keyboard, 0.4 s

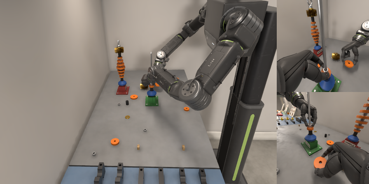R 101 606 1178, 26 82 -51, -89 0 -45, 22, tips 13 15 104, 12 62 105, 6 38 53, -8 34 48, -18 35 43. L 52 534 1041, 31 82 48, 83 1 -55, 7, tips 14 -26 105, 13 -53 105, 6 -38 53, -9 -36 47, -18 -35 43. Base. Camera 663, -2 49 87, 100 4 0

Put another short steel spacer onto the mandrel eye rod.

R> a27 r90 s13 x15 ring -1 1 -1 little 0 1 -1 L> a33 r2 s65 z18 thumb -1 12 0 index -1 -13 0 middle 0 0 5 ring 0 2 6 little 0 1 4
